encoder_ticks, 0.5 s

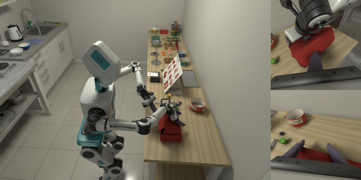R joints 91 10 -104 69 -120 48 73, 693 25 70, 64 23 -73, 13 -97 -19, 100. L joints 96 38 -97 123 -123 58 58, 489 17 125, 53 -41 -75, -61 -79 0, 0. Torso joints 298. Base. Camera 313 -1010 1166, -1 80 -61, 100 0 0
3080,2159,869,2838,678,2592,2879,100,3135,2485,945,3448,651,2712,2713,0,298,0,0,2048

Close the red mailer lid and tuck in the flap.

3075,2168,860,2864,619,2582,2928,100,3116,2470,942,3386,650,2683,2674,0,298,0,0,2048
